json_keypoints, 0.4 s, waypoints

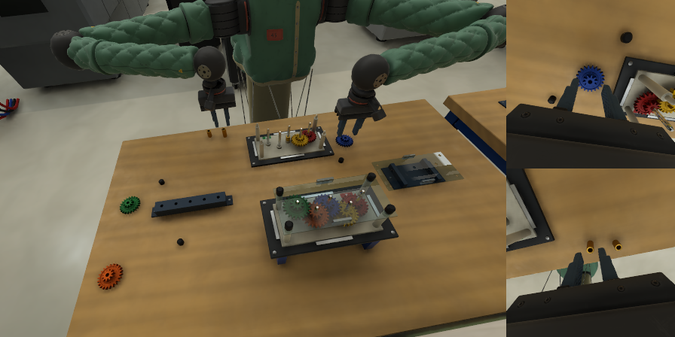R 502 -319 66, 0 0 -100, -4 -100 0, 28. L 629 87 48, 0 0 -100, -10 -99 0, 41. Camera 1127 -302 587, -61 8 -79, 19 98 -5
{"right": {"points": [501.4, -319.4, 186.4, 502.5, -295.0, 66.5, 500.5, -342.9, 66.3]}, "left": {"points": [629.9, 86.4, 167.7, 626.3, 56.2, 47.6, 632.6, 117.0, 47.7]}}

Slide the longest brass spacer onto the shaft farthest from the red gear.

{"right": {"points": [501.6, -318.7, 152.9, 502.7, -294.3, 33.0, 500.7, -342.2, 32.8]}, "left": {"points": [630.0, 86.4, 167.6, 626.4, 56.1, 47.6, 632.8, 116.9, 47.6]}}
